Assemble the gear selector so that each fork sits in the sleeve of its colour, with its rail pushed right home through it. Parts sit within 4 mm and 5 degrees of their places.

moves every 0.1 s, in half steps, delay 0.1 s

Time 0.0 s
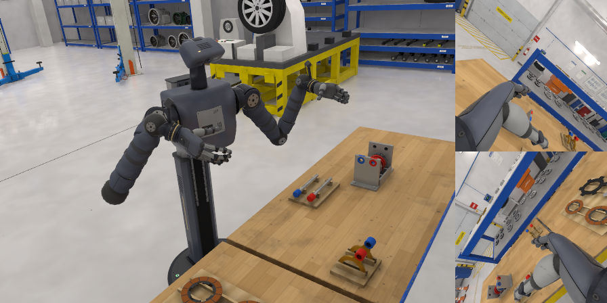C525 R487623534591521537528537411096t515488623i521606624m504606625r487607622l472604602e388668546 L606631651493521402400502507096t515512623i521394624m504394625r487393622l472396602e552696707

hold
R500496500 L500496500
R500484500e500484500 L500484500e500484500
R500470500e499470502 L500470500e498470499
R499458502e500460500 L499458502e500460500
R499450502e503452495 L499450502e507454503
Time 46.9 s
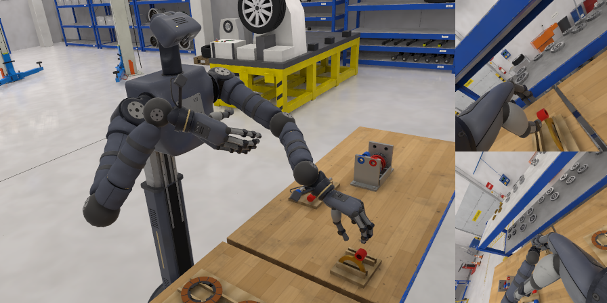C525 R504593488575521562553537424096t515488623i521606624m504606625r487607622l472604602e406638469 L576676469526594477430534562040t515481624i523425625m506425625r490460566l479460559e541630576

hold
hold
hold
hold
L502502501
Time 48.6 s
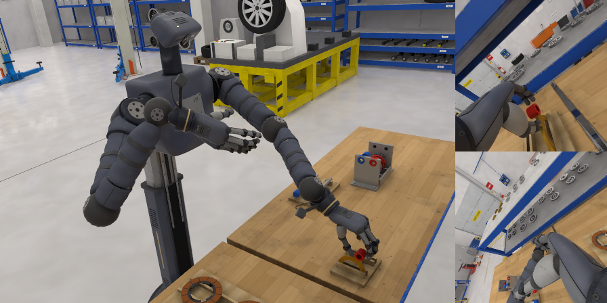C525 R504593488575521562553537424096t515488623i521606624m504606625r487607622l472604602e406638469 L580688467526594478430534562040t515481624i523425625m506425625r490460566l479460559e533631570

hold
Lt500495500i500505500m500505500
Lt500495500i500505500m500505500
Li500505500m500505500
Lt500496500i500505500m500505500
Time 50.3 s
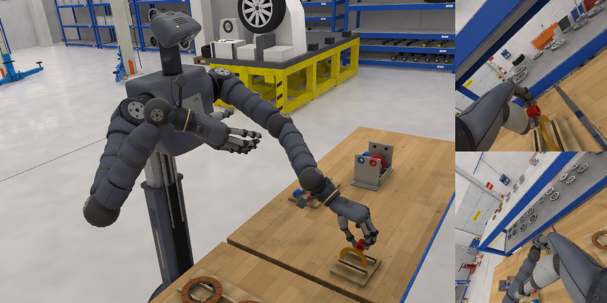C525 R504593488575521562553537424096t515488623i521606624m504606625r487607622l472604602e406638469 L581679468526594478430535562022t515472624i523435625m506435625r491460559l479460554e540628574

L545476594e572498597
L545480598e560498598
L543480597r500499499l500499499e551492599
L543478597e543490593
L543478597500498500500e535488596
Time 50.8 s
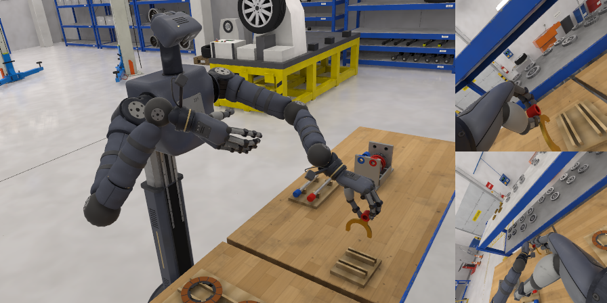C525 R505593488575521562553537424096t515488623i521606624m504606625r487607622l472604602e406638469 L592671492526594477430535562021t515472624i523436625m506436625r490459557l478459552e558626599

L544480595r500499499e528486592
L546480596e521482592
L546480596e515480591
L544478595e510478588
L542478595e504478586
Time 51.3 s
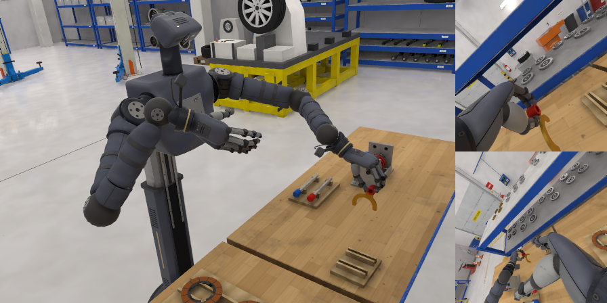C525 R504593488575521562553537424096t515488623i521606624m504606625r487607622l472604602e406638469 L604665519527594477429535561021t515472624i523436625m506436625r490458556l478458551e566622626

L542478595502498501500e499476583
L543480597e494476579
L544478595e490474579
L544478595e486472577
L542480595e482474571
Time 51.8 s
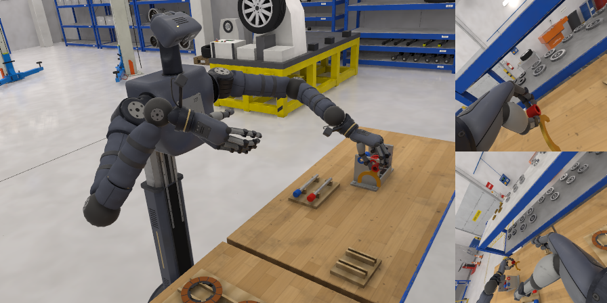C525 R504593488575521562553537424096t515488623i521606624m504606625r487607622l472604602e406638469 L617660545527594478429534561021t515472624i523436625m506436625r490458556l478458551e565616649

L544480595500498500500e481472564
L543484597
L543488597
L544492595
L546496596
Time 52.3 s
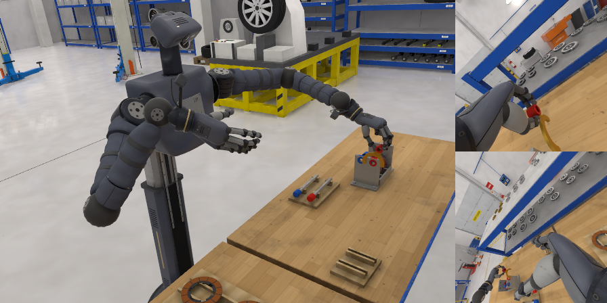C525 R504593488575521562553537424096t515488623i521606624m504606625r487607622l472604602e406638469 L629655572527594478428534560021t515472624i523436625m506436625r490458556l478458551e560609667

L545498598
L543498597500498500500
L541500596
L542506595
L537524581
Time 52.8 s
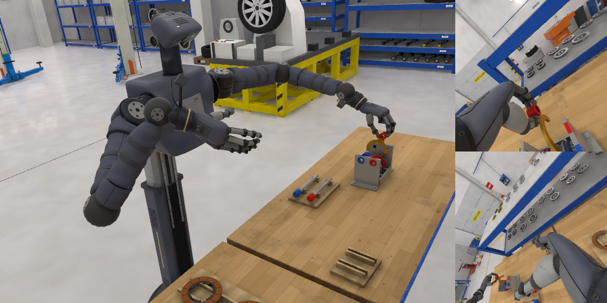C525 R504593488575521562553537424096t515488623i521606624m504606625r487607622l472604602e406638469 L642655599527594478428535560021t515472624i523436625m506436625r490458556l478458551e554606677

L526550558
L516560532
L506554511
L501536503
L498514499
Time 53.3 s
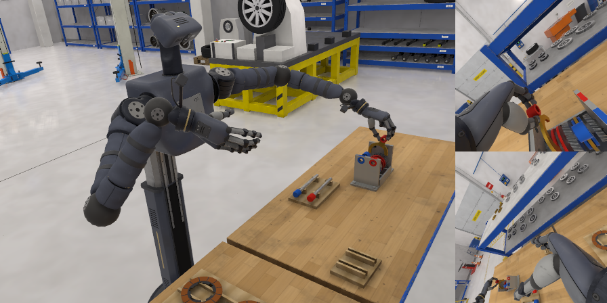C525 R505593488575521562553537424096t515488623i521606624m504606625r487607622l472604602e406638469 L649667613527594478428535560021t515472624i523436625m506436625r490458556l478458551e553610677

hold
hold
hold
hold
L500506500504500502500
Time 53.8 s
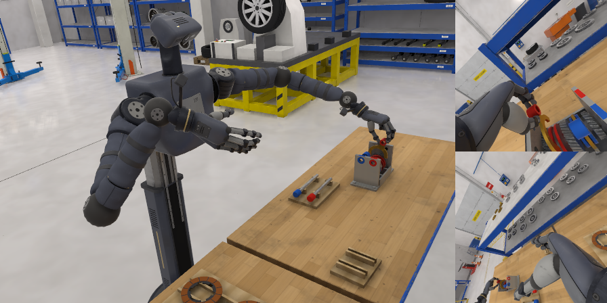C525 R504593488575521562553537424096t515488623i521606624m504606625r487607622l472604602e406638469 L649669613527594478428535560021t515472624i523436625m506436625r490458556l478458551e553611677

L499512497507500503500
L500518496507500503500
L501522498e510500487
L500526500502500501500
L500524500
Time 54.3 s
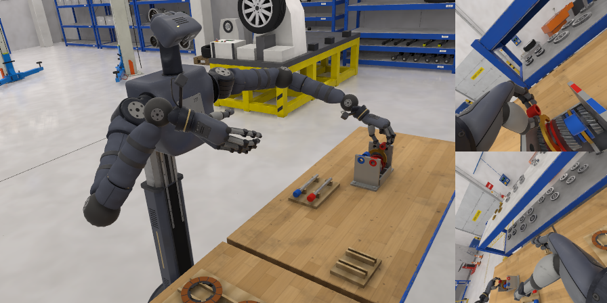C525 R504593488575521562553537424096t515488623i521606624m504606625r487607622l472604602e406638469 L649674612525595483427530561021t515472624i523436625m506436625r490458556l478458551e555611675

L497522501
L499518502
L500514500
L498514499
hold
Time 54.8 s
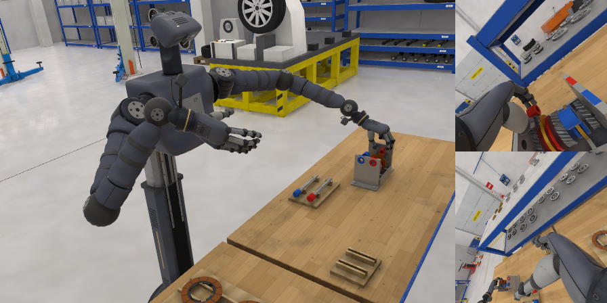C525 R504593488575521562553537424096t515488623i521606624m504606625r487607622l472604602e406638469 L649680612525595483427530561021t515472624i523436625m506436625r490458556l478458551e555614673

L500500500
L500498500
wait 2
Lt500492498i500503499m500503498
Lt501500500i500501500m500501500
Lt500502500i500498500m500498500
Lt500503500i500497500m500497500
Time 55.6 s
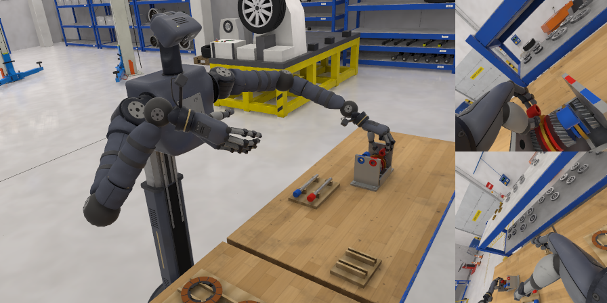C525 R504593488575521562553537424096t515488623i521606624m504606625r487607622l472604602e406638469 L649681612525595483427530561024t516474625i524435625m506435625r490458556l478458551e556614673

Lt500503500i500496500m500496500
Lt500504500i500495500m500494500r500501502l500501501
Lt500503500i500496500r500503503l500500503
Lr500501506l500501504
Lr500501504
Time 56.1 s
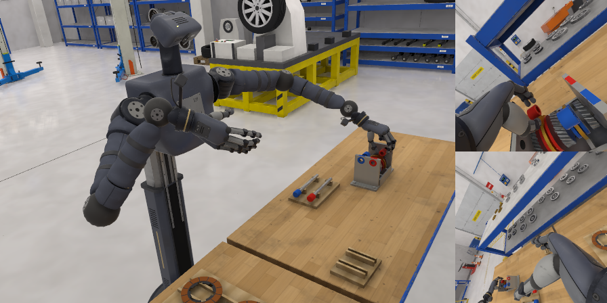C525 R504593488575521562553537424096t515488623i521606624m504606625r487607622l472604602e406638469 L649681612525595483427530561034t515478625i524429625m506429625r490460558l478459553e556614673

Lr500500503l501502505
L497492503r500500502l501502503
L493474506r500500502l501501503
L490454507r500500502
L486438507r500500502l500500501
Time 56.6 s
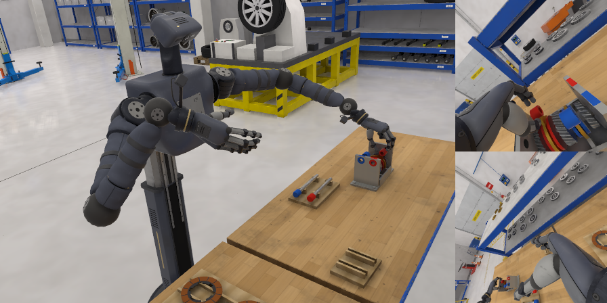C525 R504593488575521562553537424096t515488623i521606624m504606625r487607622l472604602e406638469 L648677613525595483427530561035t515479624i524429625m506428625r490460563l479461558e555612674

L488436508r500500502l500500501
L491448505
L497466503
L500486500
hold
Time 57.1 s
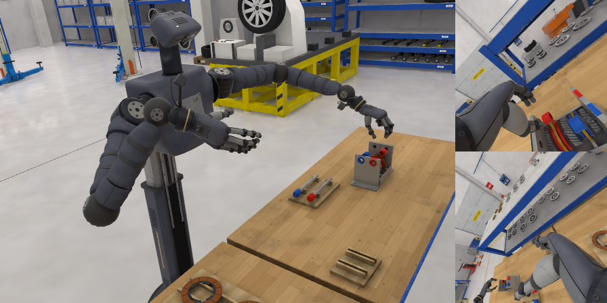C525 R504593488575521562553537424096t515488623i521606624m504606625r487607622l472604602e406638469 L646664615525595483427530561035t515479624i524429625m506428625r490460566l479461560e552607680

hold
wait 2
R500496500 L500502500
R500488500e500488500 Le502490496
R500480500e500480500 Le504482495
R500474500e499474502 Le505478494
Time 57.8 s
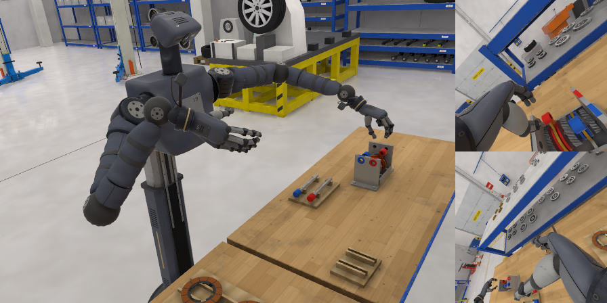C525 R504592488575521562553537424096t515488623i521606624m504606625r487607622l472604602e406637469 L646664614525595483427530561035t515479624i524429625m506428625r490460566l479461560e552606679

R498470499e499470502 Le503478493
R498466499e499466502 Le504476491
R499464502e500462500 L498502499e504476491
R500462500e500460500 Le504476491
R500462500e500462500 Le505478489
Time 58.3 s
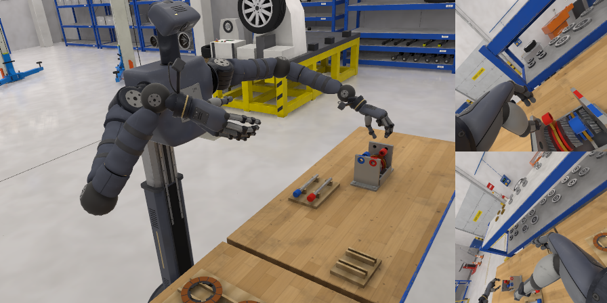C525 R504583488575521562553537424096t515488623i521606624m504606625r487607622l472604602e406628469 L646664614525595483427530561035t515479624i524429625m506428625r490460566l479461560e553599678

R500466500e500466500 Le504480491
R500472500e500472500 L500498500e503484493
R500478500e500478500 Le503490495
R500484500e500484500
R500492500
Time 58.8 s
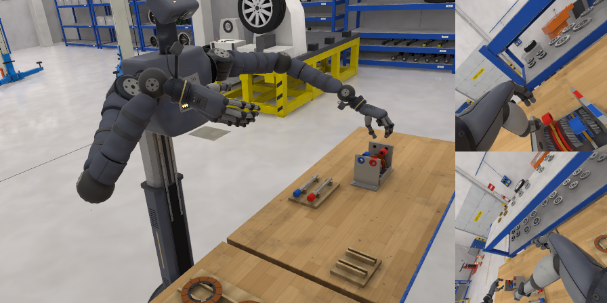C525 R504574488575521562553537424096t515488623i521606624m504606625r487607622l472604602e406619469 L646664614525595483427530561035t515479624i524429625m506428625r490460566l479461560e554594675

hold
hold
hold
L477502494498500499500t500494500i500504500m501505500
L456508486
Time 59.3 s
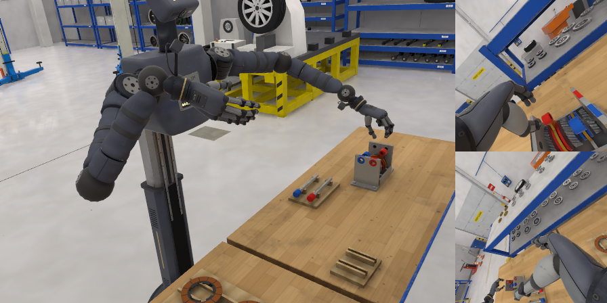C525 R504573488575521562553537424096t515488623i521606624m504606625r487607622l472604602e406618469 L645664614525595483427530561035t515479624i524429625m506428625r490460566l479461560e554594675

L458508487497500497500i500504500m500505500
L466504488i500501500m500501500
L468506488498500499500t500494499i500503500m500503499r500500499l500500499
Re500500500 L470506488498498499500t500498500i500501500m500501500r500500501l501500500e483516518
L468508488499498497500t500494498i500503499m500504499r500500499l500500499
